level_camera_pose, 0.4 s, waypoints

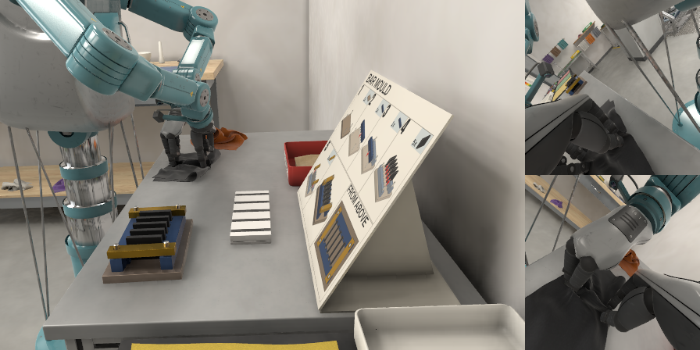R -164 367 1137, 0 100 1, 17 0 98, 0, tips 15 36 124, 17 50 125, 7 45 63. L -246 367 1152, 0 100 0, 17 0 99, 0, tips 14 -38 125, 16 -53 126, 6 -44 64. Base. Camera 383, -1 34 94, 100 3 0
R459592534500600501517500598000t500500500i500500500m500500500 L439592538500600500517500599000t500500500i500500500m500500500 B500500500

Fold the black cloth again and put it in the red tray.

R459590534500600500517500599000t504533484i507468481 L439590538500600500516500599000t505466483i507534481m500499500
